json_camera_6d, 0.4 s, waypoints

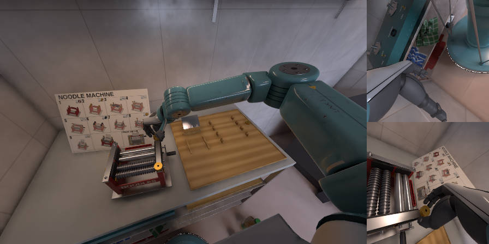R -112 59 503, 1 73 69, -83 -38 40, 34, tips 15 22 124, 24 72 125, 7 71 125. L -308 700 352, -14 95 29, 6 30 -95, 96, tips 15 12 123, 21 -106 124, 4 -106 125. Base. Head -17 43. Camera 1360, 0 -73 -69
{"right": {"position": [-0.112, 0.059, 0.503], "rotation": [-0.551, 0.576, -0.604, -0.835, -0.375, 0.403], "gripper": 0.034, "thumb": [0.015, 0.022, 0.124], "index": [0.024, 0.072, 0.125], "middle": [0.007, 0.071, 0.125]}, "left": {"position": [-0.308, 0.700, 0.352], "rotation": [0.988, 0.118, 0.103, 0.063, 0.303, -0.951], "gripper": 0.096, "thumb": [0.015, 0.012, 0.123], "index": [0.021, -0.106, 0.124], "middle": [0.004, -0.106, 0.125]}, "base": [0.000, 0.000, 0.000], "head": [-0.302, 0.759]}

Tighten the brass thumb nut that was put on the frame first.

{"right": {"position": [-0.112, 0.059, 0.503], "rotation": [-0.551, 0.576, -0.604, -0.835, -0.376, 0.402], "gripper": 0.006, "thumb": [0.015, 0.035, 0.123], "index": [0.023, 0.063, 0.124], "middle": [0.006, 0.062, 0.124]}, "left": {"position": [-0.307, 0.700, 0.352], "rotation": [0.988, 0.118, 0.103, 0.063, 0.303, -0.951], "gripper": 0.096, "thumb": [0.015, 0.012, 0.123], "index": [0.021, -0.106, 0.124], "middle": [0.004, -0.106, 0.125]}, "base": [0.000, 0.000, 0.000], "head": [-0.302, 0.759]}
